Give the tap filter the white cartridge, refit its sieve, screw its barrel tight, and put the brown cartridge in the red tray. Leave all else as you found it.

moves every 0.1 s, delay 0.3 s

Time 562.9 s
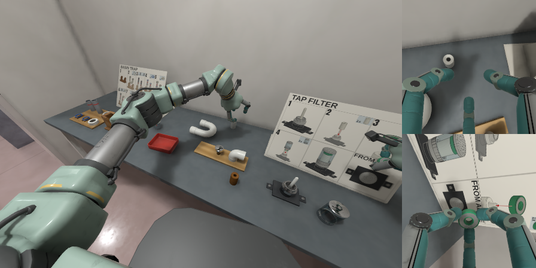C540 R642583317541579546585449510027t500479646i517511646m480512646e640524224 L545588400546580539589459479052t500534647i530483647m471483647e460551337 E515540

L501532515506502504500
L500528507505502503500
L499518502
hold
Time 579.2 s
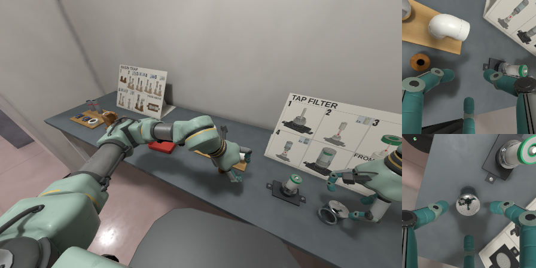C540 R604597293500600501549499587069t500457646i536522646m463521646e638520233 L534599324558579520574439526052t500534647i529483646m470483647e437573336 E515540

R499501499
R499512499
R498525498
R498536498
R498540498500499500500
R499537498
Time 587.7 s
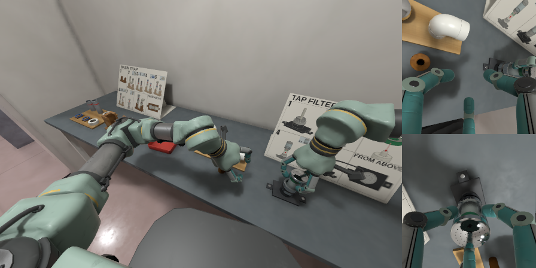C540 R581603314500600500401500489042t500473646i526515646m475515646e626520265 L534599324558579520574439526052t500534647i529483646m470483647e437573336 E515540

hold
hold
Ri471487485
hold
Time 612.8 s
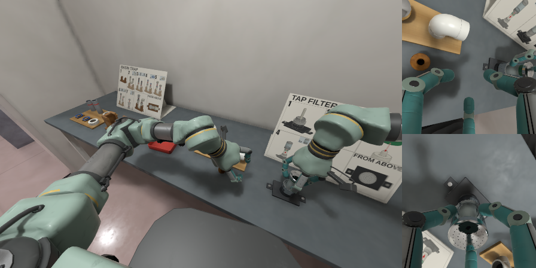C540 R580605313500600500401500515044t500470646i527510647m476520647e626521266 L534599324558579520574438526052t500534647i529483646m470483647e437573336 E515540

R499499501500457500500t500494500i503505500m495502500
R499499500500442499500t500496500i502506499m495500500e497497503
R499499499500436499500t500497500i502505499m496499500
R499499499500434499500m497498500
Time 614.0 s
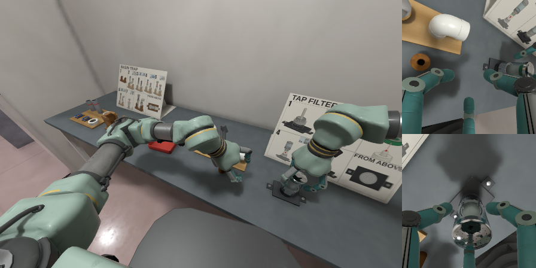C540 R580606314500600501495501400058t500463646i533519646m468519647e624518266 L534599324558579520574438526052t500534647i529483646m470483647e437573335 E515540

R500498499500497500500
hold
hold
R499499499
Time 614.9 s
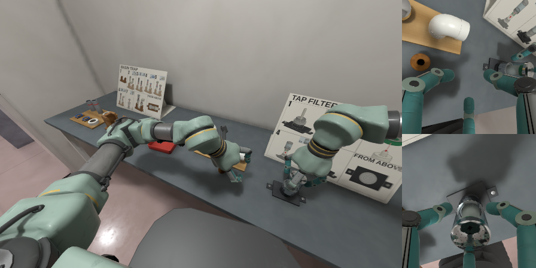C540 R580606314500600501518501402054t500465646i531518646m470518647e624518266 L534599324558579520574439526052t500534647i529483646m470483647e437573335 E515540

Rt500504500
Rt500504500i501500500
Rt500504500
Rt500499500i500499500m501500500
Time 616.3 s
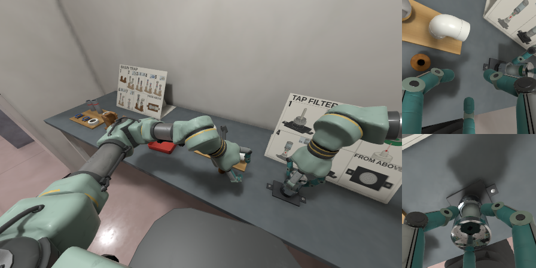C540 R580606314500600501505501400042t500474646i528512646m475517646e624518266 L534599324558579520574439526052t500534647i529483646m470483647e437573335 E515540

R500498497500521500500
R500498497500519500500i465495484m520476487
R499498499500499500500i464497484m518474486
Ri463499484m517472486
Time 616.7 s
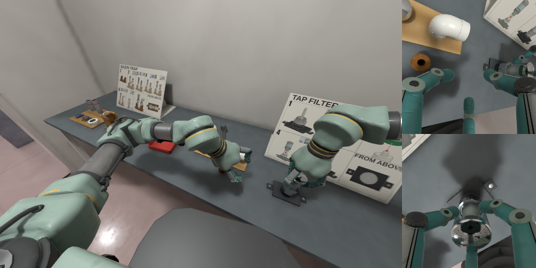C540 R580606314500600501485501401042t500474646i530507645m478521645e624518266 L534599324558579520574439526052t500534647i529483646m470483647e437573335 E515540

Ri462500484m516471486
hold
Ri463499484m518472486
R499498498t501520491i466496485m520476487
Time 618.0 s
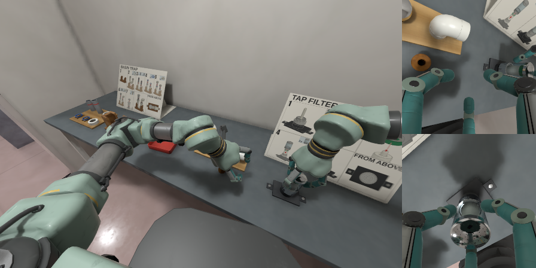C540 R580604314500600501493501400053t500467646i533512646m472521646e623517265 L533599325558579520574439527052t500534647i529483646m470483647e435573335 E515540

R510447500514487490500t500485500i512510500m486506500 L483505523500496500500
R520454503518484486500 L485510520500496500500
R530461506520482484500 L488516516501495500500
R537469508519482483500i501501500 L492522510501495500500
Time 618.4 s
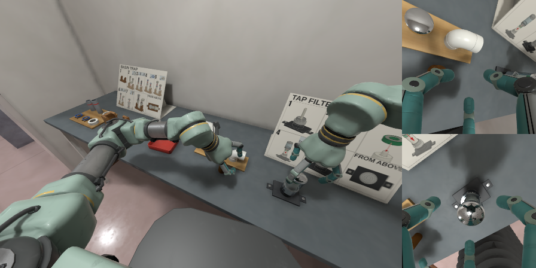C540 R581589314505600509501509400105t500440646i553529647m448531646e623509258 L527601333557579523573439530052t500534647i529483646m470483647e428574334 E515540

R542474509519482482500 L496526505500495500500
R541478509517483482500 L498526501500496500500
R538481509516485482500 L499523499500497500500
R532484507513487484500e511508478 L500515499
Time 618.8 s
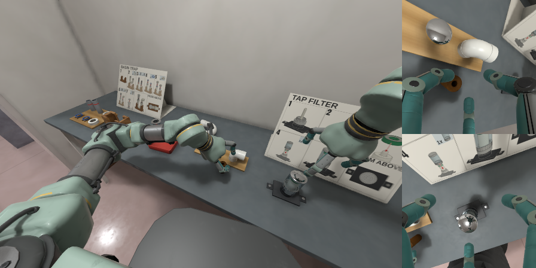C540 R593578318517593532524528407109t500437646i554531647m446531646e626504246 L524607338556579526571439534052t500534647i529483646m470483647e425578332 E515540

R527487506511490486500
R518490504508493490500 L499502499500499500500
R510494502 L499500499
hold
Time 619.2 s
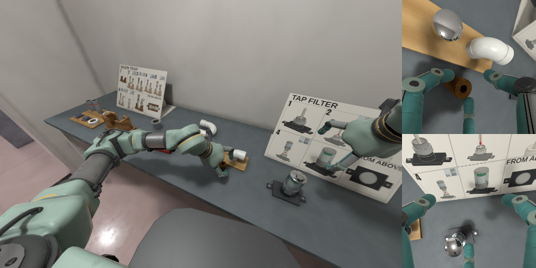C540 R605572322527581551545536419109t500437646i554531647m446531646e630506237 L524613338555579527570439536052t500534647i529483646m470483647e424583330 E515540

hold
hold
Li492505500m508505500
hold
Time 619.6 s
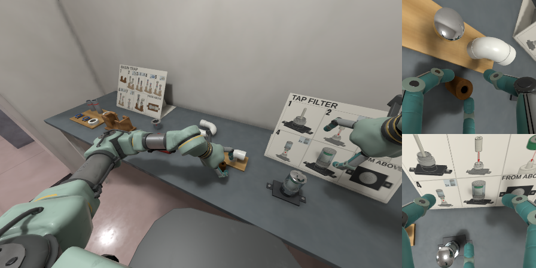C540 R607571322529579554548537421109t500437646i554531647m446531646e631507235 L524614338555579528570439536052t500534647i529483646m470483647e424583330 E515540

Li492505500m508505500
Lm505503500
hold
Li497501500m503501500
Li496501500m504501499
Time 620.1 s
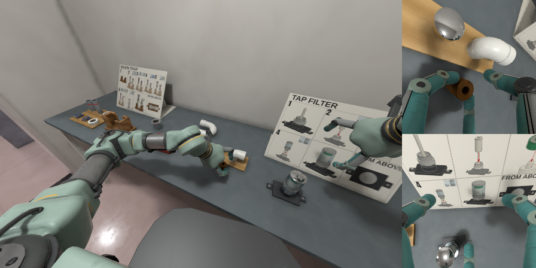C540 R607571322529579554548537421109t500437646i554531647m446531646e631507235 L524614338555579528570439536039t500534647i522488647m478488647e424583330 E515540

Li494502500m506502499
Li493502499m507502498
Li493501498
Li492501496m508501496
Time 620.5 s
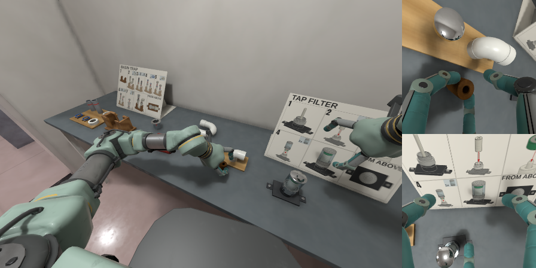C540 R607571322529579554548537420109t500437646i554531647m446531646e631507235 L524614338555579528570439536038t500534647i521489648m479489647e424583330 E515540

hold
hold
hold
L499488499
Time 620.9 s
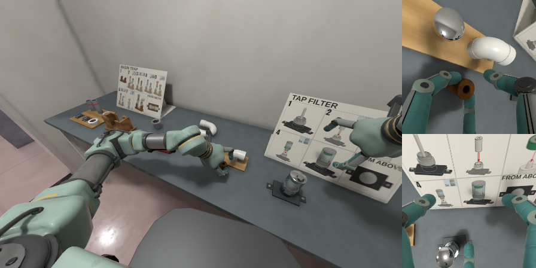C540 R607571322529579554548537420109t500437646i554531647m446531646e631507235 L524614338555579528570439536037t500534647i520489647m480489646e424583330 E515540

L498476500500498500500
L493460503499493501500
L486452508498486502500
L471456517497481503500
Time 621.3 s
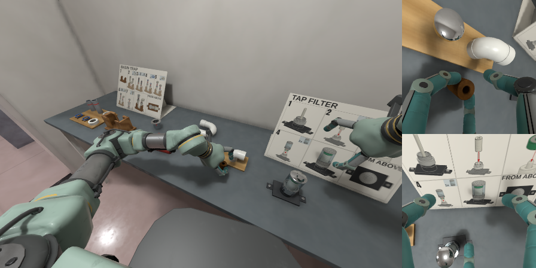C540 R607571322529579554548537420109t500437646i554531647m446531646e631507235 L524610338554579528570439537037t500534647i520489647m480489646e425581331 E515540

L456467525497478503500
L444481531498477503500
L439490534498476503500
L437495535499476502500
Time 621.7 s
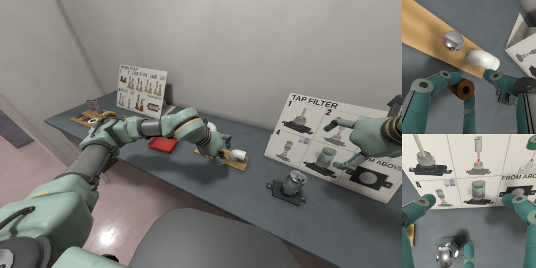C540 R607571322529579554548537421109t500437646i554531647m446531646e630507235 L516598343547581535564442550037t500534647i520489647m480489646e422570333 E515540

L437497535499475502500
L437498535500476501500
L437498535501476501500
L437498535502476501500
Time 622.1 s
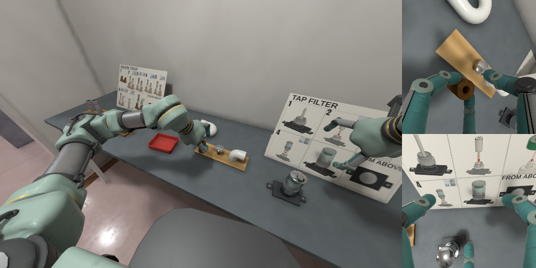C540 R607571322529579554548537421109t500437646i554531647m446531646e631507235 L497596354535583544550444566037t500534647i520489647m480489646e409566328 E515540

L438497534502476500500
L438497534503476500500
L440498533503476500500
L445503529504478500500
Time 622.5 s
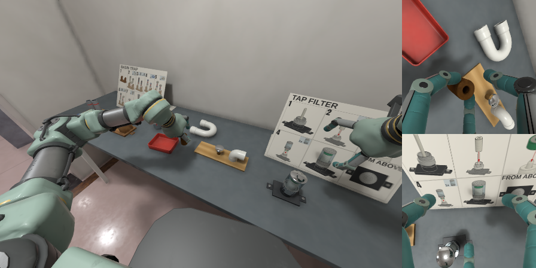C540 R607571322529579554548537421109t500437646i554531647m446531646e631507235 L476595366521583552531444577037t500534647i520489647m480489646e397564321 E515540

L453509525504481499500
L467517517504484499500
L480521510503488499500
L491517504502492500500
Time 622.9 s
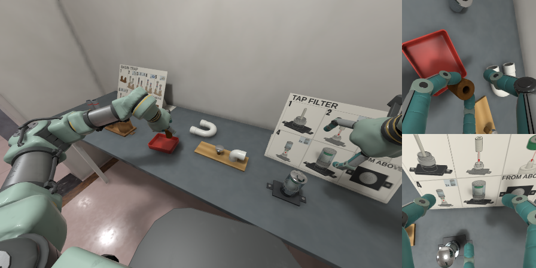C540 R607571322529579554548537421109t500437646i554531647m446531646e631507235 L458596376508581559511441580037t500534647i520489647m480489646e390564315 E515540

hold
hold
hold
hold
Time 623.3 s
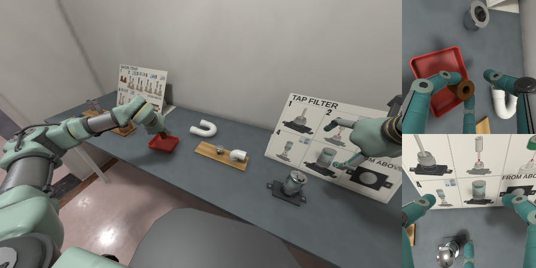C540 R607571322529579554548537420109t500437646i554531647m446531646e631507235 L452602379502579561502439579037t500534647i520489647m480489646e388567314 E515540

L500507499
L500516499
L500523499
L500524499e499507498
L500521499e498504498
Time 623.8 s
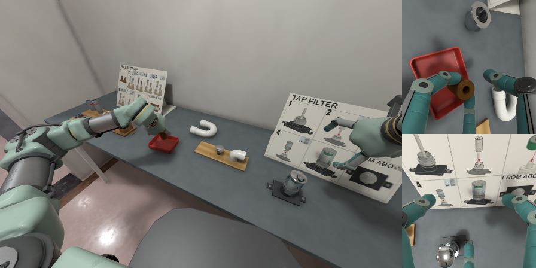C540 R607571322529579554548537420109t500437646i554531647m446531646e631507235 L452604379501579561502439579037t500534647i520489647m480489646e388568313 E515540

L499517499e499501499
hold
hold
L500500499
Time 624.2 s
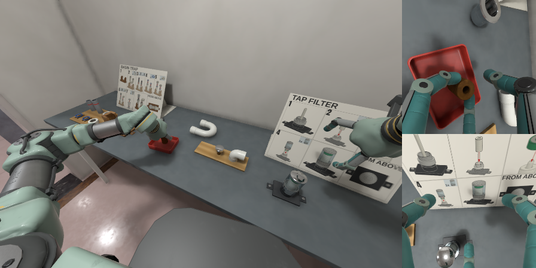C540 R607571322529579554548537420109t500437646i554531647m446531646e631507235 L452611379501579561502439579037t500534647i520489647m480489646e388570313 E515540

hold
hold
L500499499500501500500i500499500m500499500
L500499499500502500500i500499500m501500500
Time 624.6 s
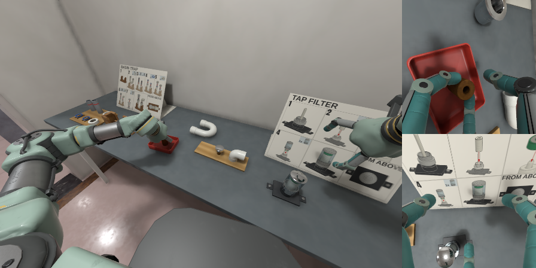C540 R607571322529579554548537420109t500437646i554531647m446531646e631507235 L452613379501579561502439579037t500534647i520489646m480489646e388570313 E515540

L500499499500504500500t500502500i501499500m499499500
L500499499500504500500t500503500i502499500m498499500
L500499499500504500500t500505500i503498500m497498500
L500497499501504500500t500508500i510494500m490493500
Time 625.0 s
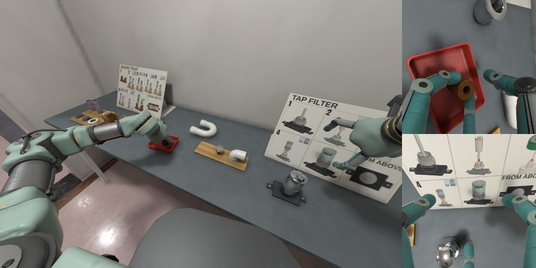C540 R607571322529579554548537420109t500437646i554531647m446531646e631507235 L452613379502579561503439579039t500534647i521489647m479489646e387570312 E515540

L500489499t500510500i515491500m486491500
L500478498t500506500m488492500
L500463498500501500500t500501500
L499451497i503497500
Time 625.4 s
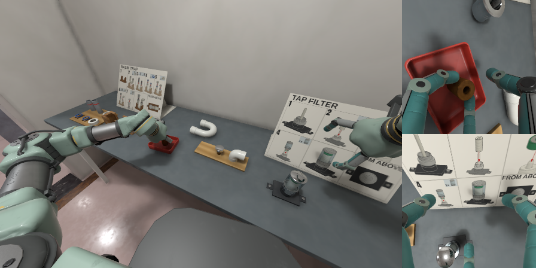C540 R607571322529579554548537420109t500437646i554531647m446531646e631507235 L452613379505579561507439579057t500542647i530484647m470484646e386570311 E515540

L499442492
L499439485i500499500
L499444477
L499452472
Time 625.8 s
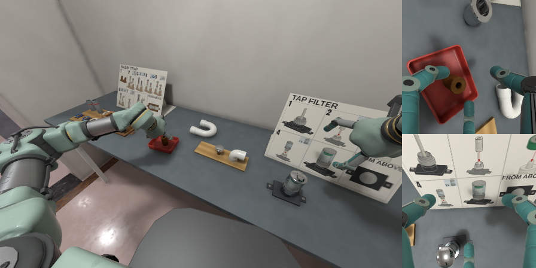C540 R607571322529579554548537420109t500437646i554531647m446531646e631507235 L452602378505579561507438578070t500544647i537479647m463479646e386564312 E515540

L499462471
L499470474
L500481482
hold
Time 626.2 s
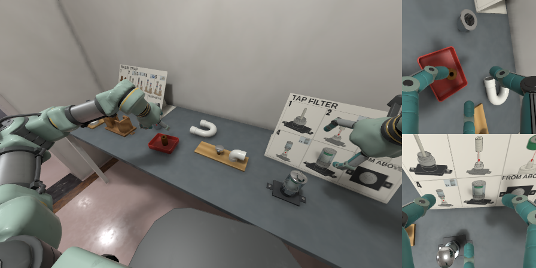C540 R607571322529579554548537420109t500437646i554531647m446531646e631507235 L452585372506579561507438578070t500544647i537478647m463479646e385556312 E515540

hold
hold
hold
hold
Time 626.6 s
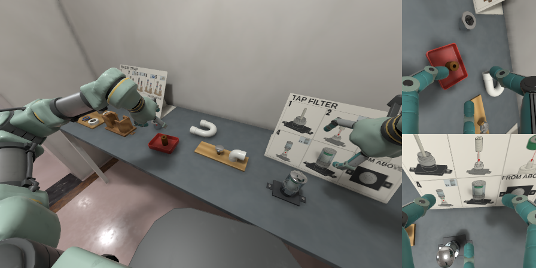C540 R607571322529579554548537420109t500437646i554531647m446531646e631507235 L452579366505579561507439579070t500544647i537478647m463479646e385553311 E515540

hold
hold
hold
hold
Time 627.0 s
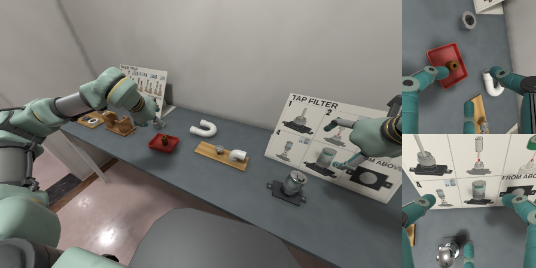C540 R607571322529579554548537420109t500437646i554531647m446531646e631507235 L452579366505579561507439579070t500544647i537478647m463479646e385553311 E515540

hold
hold
hold
hold
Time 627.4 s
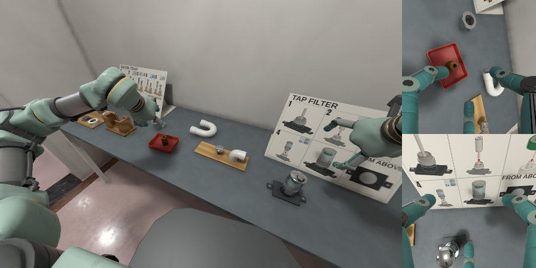C540 R607571322529579554548537420109t500437646i554531647m446531646e631507235 L452579366505579561507439579070t500544647i537478647m463479646e385553311 E515540

done
